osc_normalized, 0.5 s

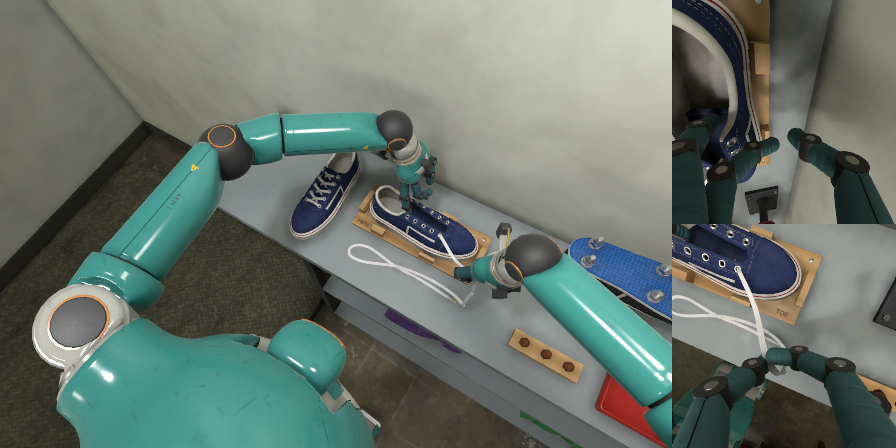R 448 -170 914, 11 17 -98, 41 -90 -11, 15, tips 0 -17 146, 12 -8 133, -12 38 146. L 610 20 878, 23 -27 -94, 97 2 23, 37, tips 0 12 145, 12 -72 147, -12 -12 146. Base. Camera 144 -131 1693, 31 31 -90, 54 -84 -10

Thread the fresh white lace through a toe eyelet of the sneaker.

[0.107, 0.071, 0.084, -0.055, 0.004, 0.092, 0.79, 0.000, 0.000, 0.000, 0.000, 0.000, 0.000, 0.000, 0.000, 0.000, 0.000, 0.000, 0.000, 0.000, 0.000, 0.000, 0.41, 0.000, 0.000, 0.000, 0.000, 0.004, 0.001, 0.000, 0.000, 0.000, 0.000, 0.000, 0.000]
